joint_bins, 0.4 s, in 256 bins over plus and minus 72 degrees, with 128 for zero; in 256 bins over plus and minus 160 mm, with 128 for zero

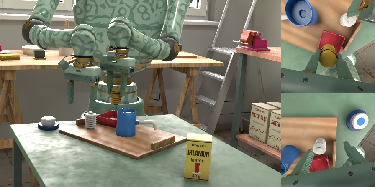R joints 52 17 -53 81 82 -119 -66, 515 -118 100, -1 0 -100, -48 -88 1, 76. L joints 38 -8 -39 86 69 -144 71, 457 -6 127, 0 -1 -100, -49 -87 0, 38. Torso joints 261. Base. Camera 1986 -14 466, -97 6 -22, 5 100 6

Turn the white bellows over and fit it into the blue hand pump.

131 121 125 120 125 132 110 175 122 127 126 130 119 134 141 77 128 128 128 128
